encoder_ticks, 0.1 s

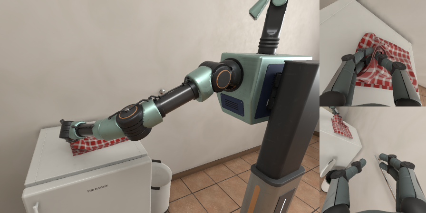R joints -2 53 127 100 -38 6, 501 -171 1169, 56 81 -17, 66 -31 69, 30, tips 0 -24 145, 12 23 147, -12 23 146. L joints 1 63 49 126 -41 45, 519 714 933, 83 -6 -56, 23 -87 43, 0, tips 0 10 147, 12 -7 148, -12 -5 147. Torso joints 761. Camera -395 687 1419, 83 -43 -35, -44 -90 4
2030,2653,3493,3183,1614,2119,30,0,-24,145,12,23,147,-12,23,146,2056,2765,2609,3480,1584,2564,0,0,10,147,12,-7,148,-12,-5,147,761

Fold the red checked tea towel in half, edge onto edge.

2030,2654,3493,3184,1614,2119,30,0,-24,146,12,24,146,-12,23,146,2054,2750,2614,3445,1624,2534,0,0,-26,122,12,22,130,-12,21,131,761
